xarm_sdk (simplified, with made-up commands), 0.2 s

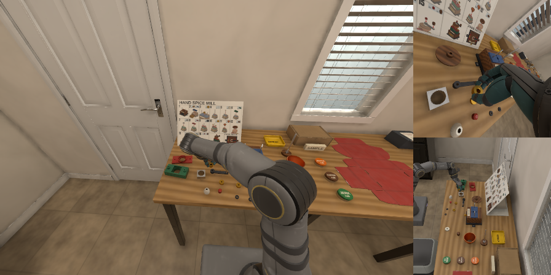R 461 171 121, 0 1 -100, 62 -78 -1, 17, tips 12 22 104, 20 51 106, 6 53 105. Base. Camera 25 165 630, 78 5 -63, 6 -100 0
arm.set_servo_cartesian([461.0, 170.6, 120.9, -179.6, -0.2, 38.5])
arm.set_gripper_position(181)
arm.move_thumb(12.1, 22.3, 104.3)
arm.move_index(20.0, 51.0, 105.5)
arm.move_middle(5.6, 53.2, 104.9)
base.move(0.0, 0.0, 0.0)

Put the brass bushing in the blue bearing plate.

arm.set_servo_cartesian([495.7, 110.4, 154.6, -180.3, -0.3, 44.0])
arm.set_gripper_position(17)
arm.move_thumb(14.1, 36.1, 101.4)
arm.move_index(19.0, 43.0, 102.5)
arm.move_middle(4.5, 47.2, 102.9)
base.move(0.1, 0.0, 0.0)
